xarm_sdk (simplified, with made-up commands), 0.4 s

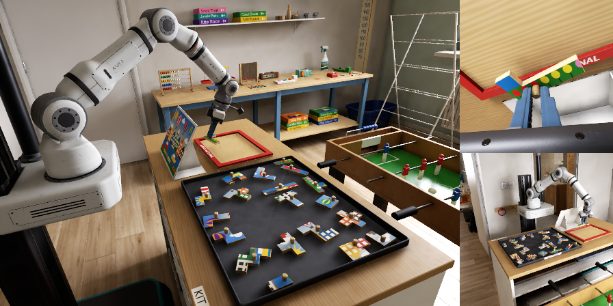R 552 273 84, -39 11 -91, -28 -96 1, 10. Base. Camera 235 -861 536, 30 85 -42, 93 -36 -5
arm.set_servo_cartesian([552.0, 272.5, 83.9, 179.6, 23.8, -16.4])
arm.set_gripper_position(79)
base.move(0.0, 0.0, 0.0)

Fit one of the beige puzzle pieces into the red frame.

arm.set_servo_cartesian([541.3, 350.4, 69.9, 180.3, 23.8, -25.6])
arm.set_gripper_position(0)
